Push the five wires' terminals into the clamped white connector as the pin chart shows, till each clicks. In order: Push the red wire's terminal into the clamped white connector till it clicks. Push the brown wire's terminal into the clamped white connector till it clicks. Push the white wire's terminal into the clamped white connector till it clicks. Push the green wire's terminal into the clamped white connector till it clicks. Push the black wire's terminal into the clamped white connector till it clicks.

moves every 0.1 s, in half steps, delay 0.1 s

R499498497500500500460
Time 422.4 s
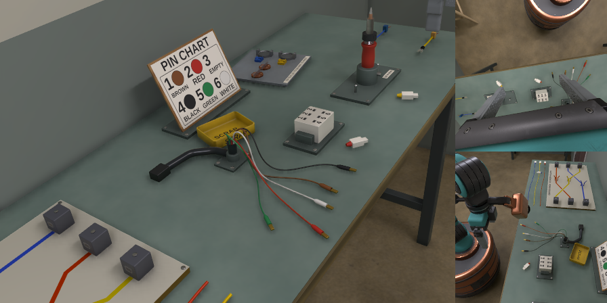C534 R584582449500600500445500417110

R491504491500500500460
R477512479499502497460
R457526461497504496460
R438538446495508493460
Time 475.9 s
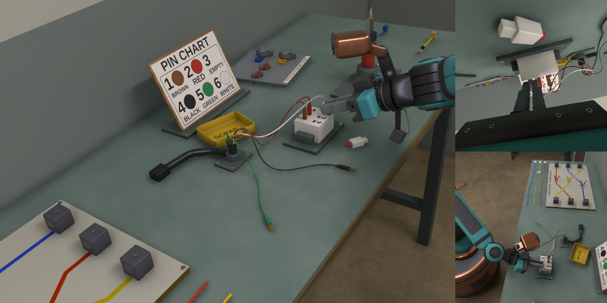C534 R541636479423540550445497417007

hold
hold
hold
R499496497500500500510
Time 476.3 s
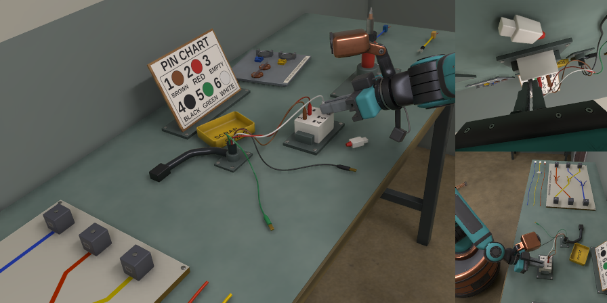C534 R541636479424542549445497417007

R499496497500500500503
hold
hold
hold
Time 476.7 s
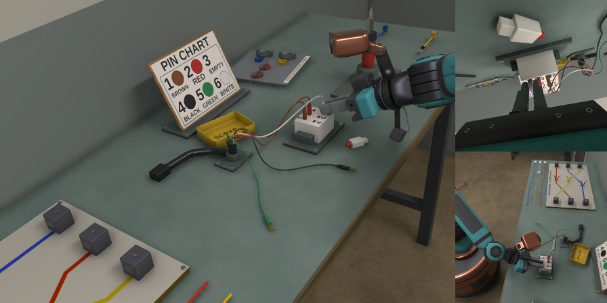C534 R540636479424542549445497417010

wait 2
R509494491498502495500
R517490484494502490500
R524484477489506483500
R524482472483506477500
R520482467479508471500
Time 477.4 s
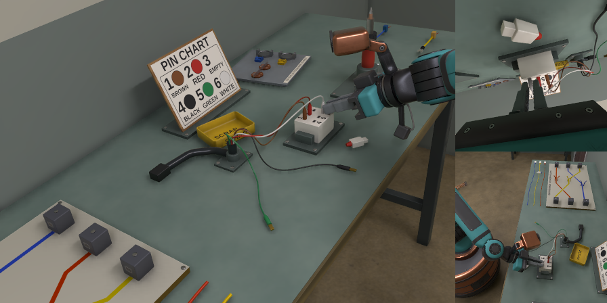C534 R543635477426547549444497418010

R514480462477510467516
R505480453475512466500
R495478445475512466500
R487482436475512466500
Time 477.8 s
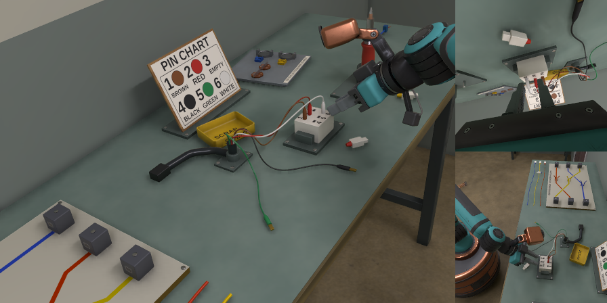C534 R545632471439565545439497421026

R474484429473510465500
R464488419471512466500
R455488415471512466500
R447494408471512466500
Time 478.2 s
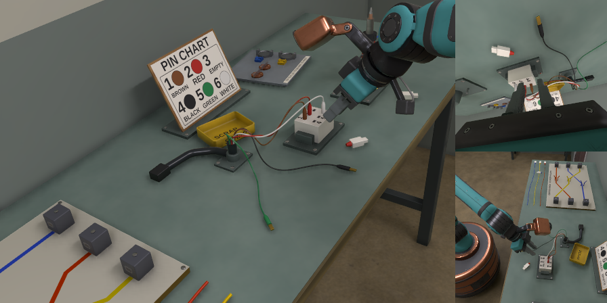C534 R541630460456582536433498425026

R442496405471512469500
R436502404470512471500
R434504403470510471500
R431508404468510471500
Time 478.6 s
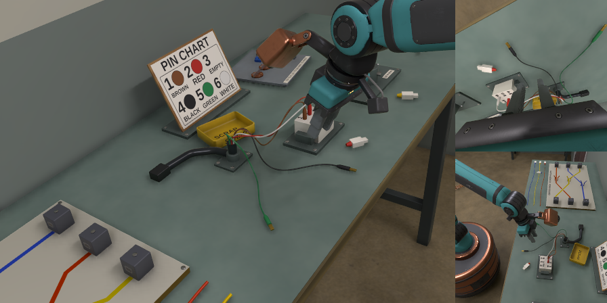C534 R531630444475594524428499431026

R432512407468510471500
R432516411465512472500
R434520415465512472500
R440524422464512474500
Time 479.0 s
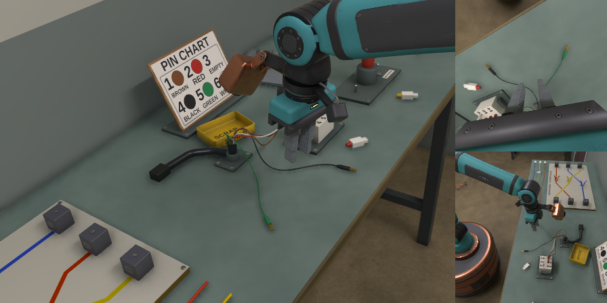C534 R520632428494600508423500436026

R447528430464512474500
R454530441461512475500
R461530454461512475500
R471530466464510478500
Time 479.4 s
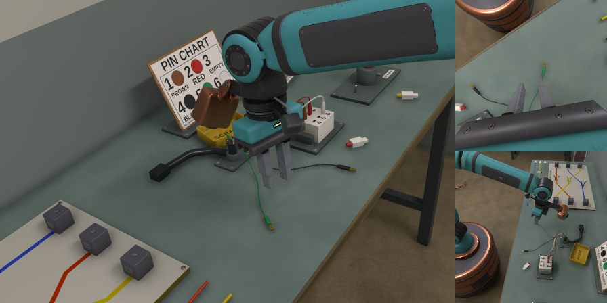C534 R510636416510599487419501442026

R481528476469510481500
R490526485476508485500
R494524490482506491500
R497520494489504494500
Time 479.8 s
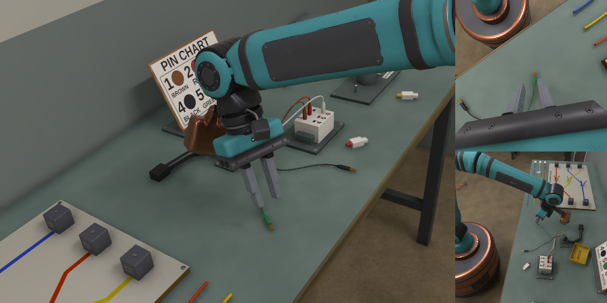C534 R506641412520593469415500447026

R499516497
R499510497498500499500
R501506498
hold
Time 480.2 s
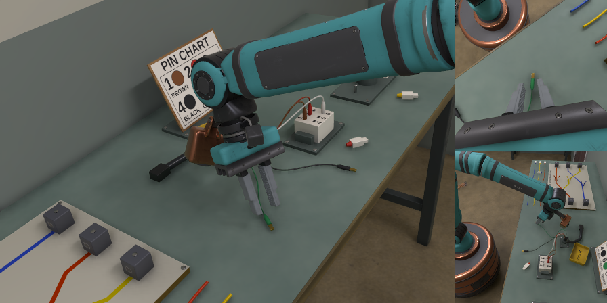C534 R506645411522591464414500448026

hold
hold
R501506498
R501516498
R503524499
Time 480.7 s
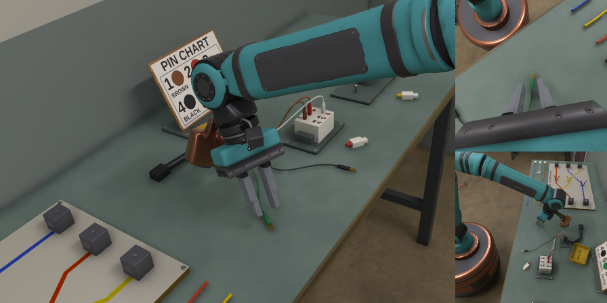C534 R506645411522591464415500448026

R502524501
R503520499
R501514498
hold
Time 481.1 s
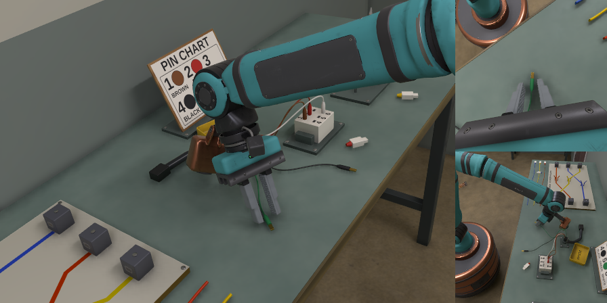C534 R506650411522591464415500448026

hold
R500500500500502500474
hold
hold
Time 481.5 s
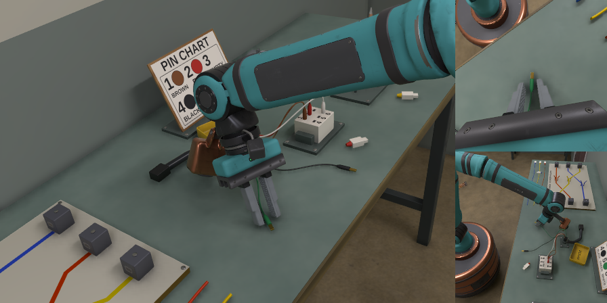C534 R506651411522591464415500448014

hold
hold
hold
R503482499505498503500
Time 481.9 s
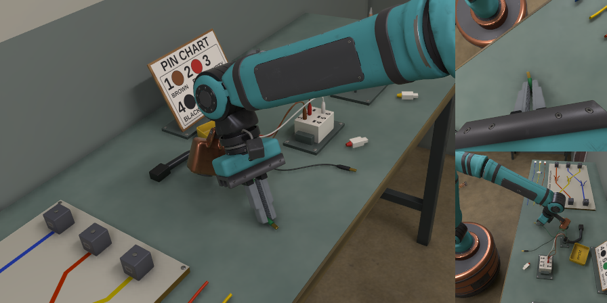C534 R506651411522590464414500449007

R504462505512494507500
R510438515522492514500
R518426526528490520500
R530422546533488522500
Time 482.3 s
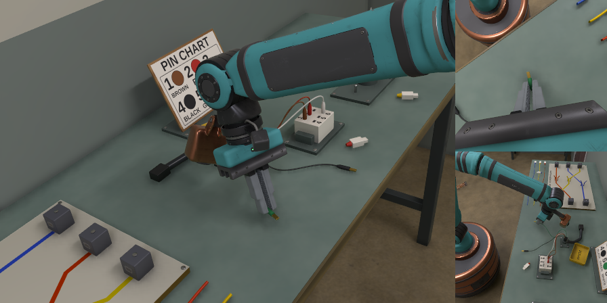C534 R506644413518594471416500446007

R538424561536486526500
R545430576538486527500
R551440586537486529500
R555448593537488529500
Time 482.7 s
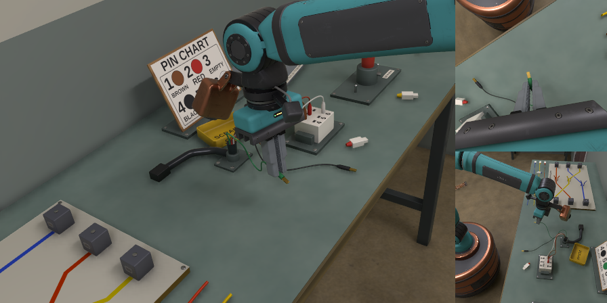C534 R513632423505600492420499439007

R556456598537488529500
R557464601536486531500
R557472601536486531500
R555478600535486532500
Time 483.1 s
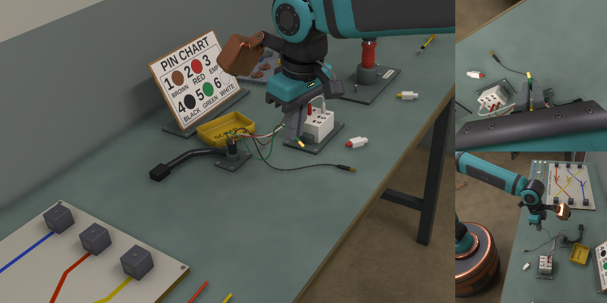C534 R522625440487598512426498433007

R551484595534488534500
R547490591534488534500
R540494585533488536500
R536500576533488536500
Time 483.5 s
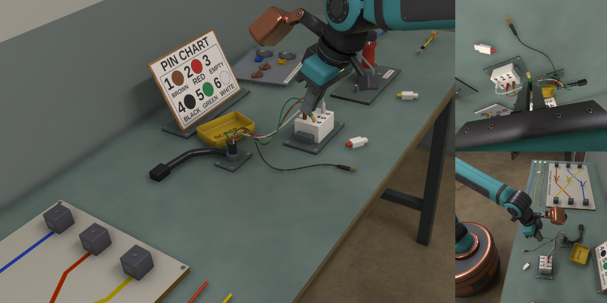C534 R530623457466590528432498427007

R532502567532488538500
R528506558532488538500
R524510549530488537500
R518512539528488537500
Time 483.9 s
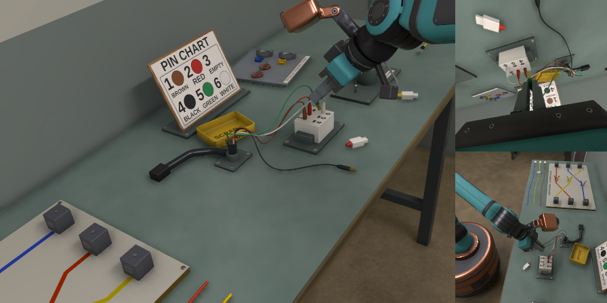C534 R535623468445574540438497421007

R513514530526488537500
R509512521525490534500
R507510513522492530500
R505508507516494525500
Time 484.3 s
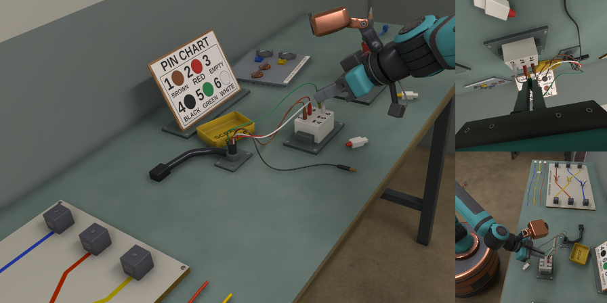C534 R537626473429554545444497417007

R503508504513494518500
R502508501508496511500
R500508500505498507500
hold
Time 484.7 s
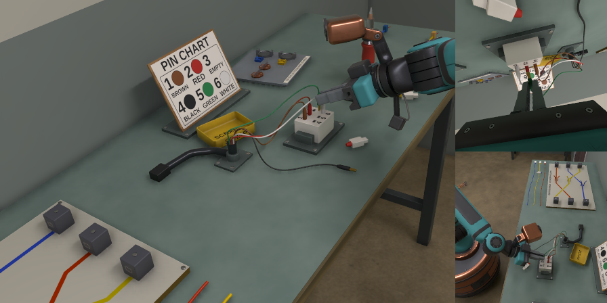C534 R538628475423543547447497415007

R499504497
hold
hold
hold
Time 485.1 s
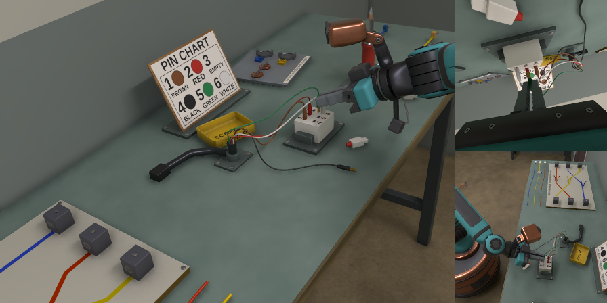C534 R538629475422542547447497415007

R501496498
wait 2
R501502498
R501506498
R501510498
R501512498
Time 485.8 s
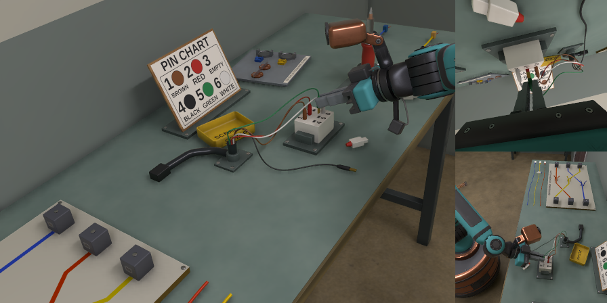C534 R538630475422542547447497415007

R501510498
R501510498
R499510497
R499510497
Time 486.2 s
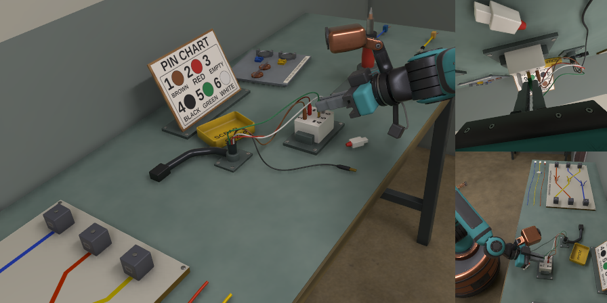C534 R538632475422542547447497415007

R499514497
R501516498
R501520498
R501522498
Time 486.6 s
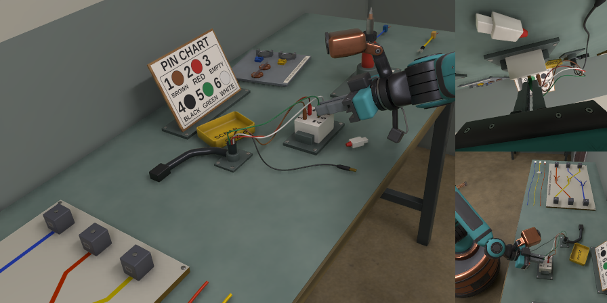C534 R538635475422541547447497415007

R499522497
R499520497
hold
hold
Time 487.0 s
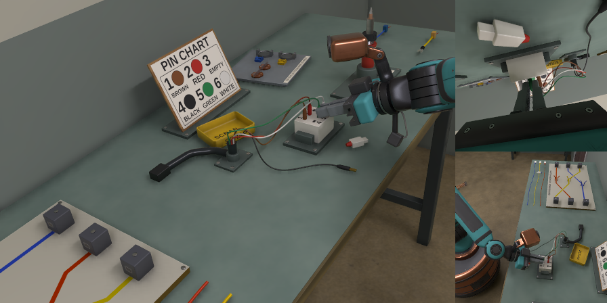C534 R538636475421539547447497415007

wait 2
R499510497
R499502497
R499498497
R499496497
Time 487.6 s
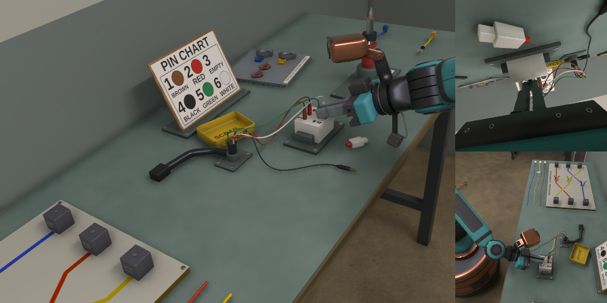C534 R538636475422540547447497415007

hold
hold
hold
R501496498500500500510
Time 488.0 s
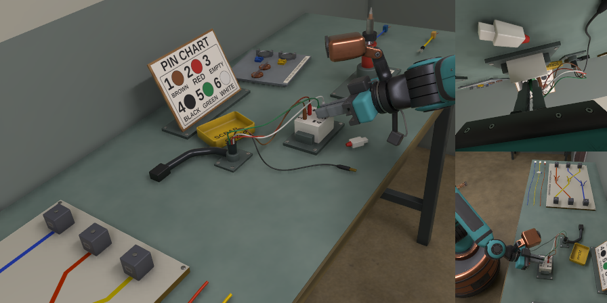C534 R538636475422542547447497415007

R501496498500500500503
hold
R502496501
hold
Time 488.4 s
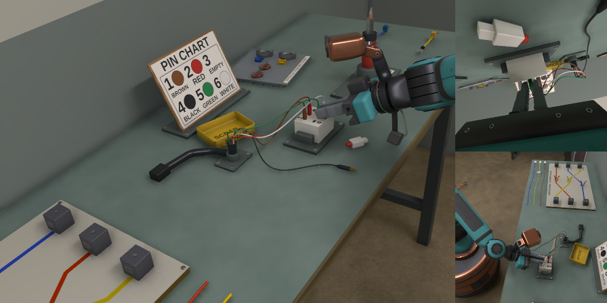C534 R538636475422542546448497415010

hold
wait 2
R509494491498498495500
R519490485494494490500
R527484480490492481500
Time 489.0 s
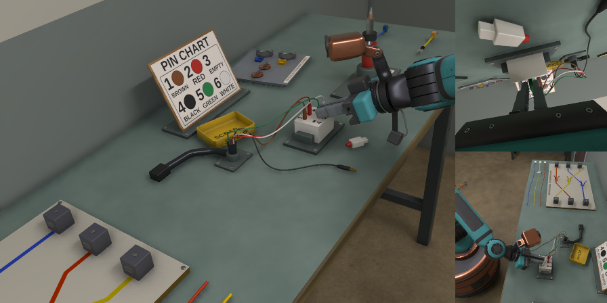C534 R538636475422542546448497415010

R530482478485490474500
R529480475482488465500
R531478471480486462516
R529478468482486458500
